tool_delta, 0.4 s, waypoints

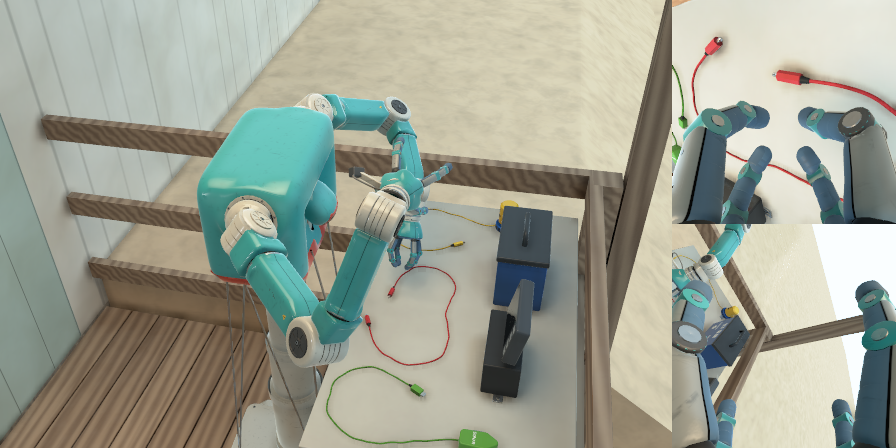R 115 754 1158, 33 23 91, 89 -39 -23, 126, tips 0 -73 123, 72 0 123, 0 72 123, -72 0 123. L 133 1309 1557, -18 85 -50, -44 39 81, 34, tips 0 24 123, 24 0 123, 0 -23 123, -24 0 123. Base. Camera 1395, -3 60 80, 100 4 0

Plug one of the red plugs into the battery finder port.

R500500500 L517516558499500501501t500500500i500500500m500499500r500500500 B500500500
